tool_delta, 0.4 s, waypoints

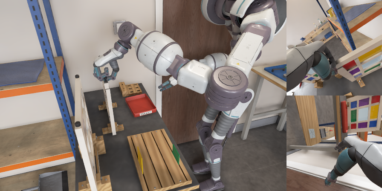R 160 794 1413, -45 69 57, -78 1 -62, 119, tips 21 -14 152, 30 130 154, 6 130 154. L -191 460 877, -5 100 -1, 96 6 26, 0, tips 25 -50 133, 28 -63 134, 9 -55 79. Base. Camera 774, -2 53 85, 100 4 0

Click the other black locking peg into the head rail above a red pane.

R500501499500500500500t500500500i500500500m500500500 L494500518499500499501t504474482i506523482m500500500 B500500500
